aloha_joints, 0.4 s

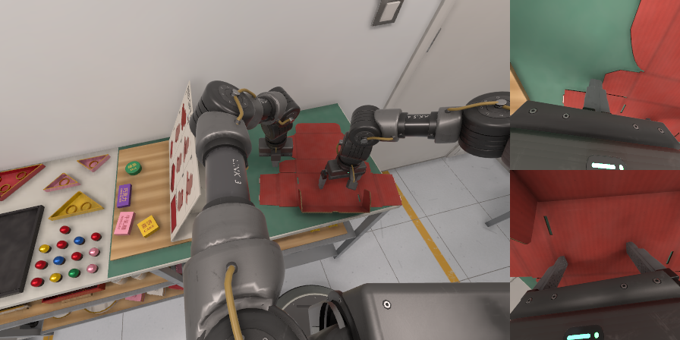R joints 79 -4 -113 66 -66 -1 153, 525 -18 15, 0 0 -100, -14 99 0, 109. L joints 85 13 -125 64 -54 11 -36, 605 199 28, 1 -2 -100, -3 -100 2, 0. Torso joints 818. Base. Camera 101 247 766, 54 3 -84, 0 -100 -3
[1.492, 0.235, -2.175, 1.125, -0.950, 0.188, -0.624, 0.00, 1.374, -0.063, -1.969, 1.150, -1.146, -0.024, 2.674, 0.99, 0.818, 0.000, 0.000, 0.000]

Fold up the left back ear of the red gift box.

[1.484, 0.208, -2.189, 1.072, -0.959, 0.211, -0.638, 0.00, 1.345, -0.101, -2.004, 1.073, -1.143, -0.016, 2.648, 1.00, 0.817, 0.000, 0.000, 0.000]
